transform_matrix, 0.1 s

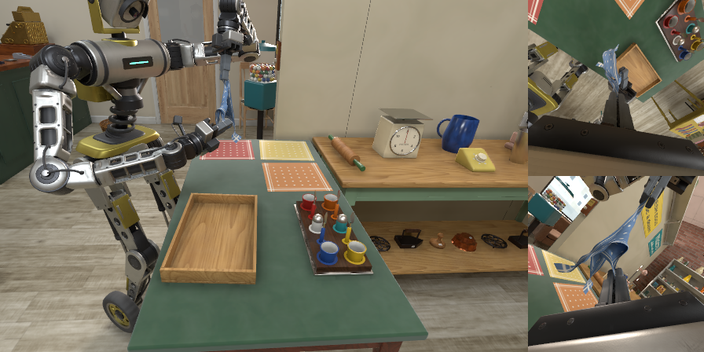R 419 43 261, 23 94 23, 47 -32 82, 2. L 382 83 398, 8 -32 -94, 86 -46 23, 2. Base. Camera 909 -700 543, -38 80 -46, 89 45 4
right matrix: -0.853 0.468 0.233 0.419 0.083 -0.318 0.945 0.043 0.516 0.825 0.232 0.261; gripper: 0.002
left matrix: 0.508 0.858 0.078 0.382 0.827 -0.460 -0.324 0.083 -0.242 0.229 -0.943 0.398; gripper: 0.002
base: 0.000 0.000 0.000

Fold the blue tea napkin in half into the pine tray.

right matrix: -0.851 0.474 0.226 0.420 0.085 -0.300 0.950 0.038 0.518 0.828 0.215 0.260; gripper: 0.000
left matrix: 0.518 0.851 0.089 0.381 0.819 -0.464 -0.336 0.084 -0.245 0.247 -0.938 0.397; gripper: 0.000
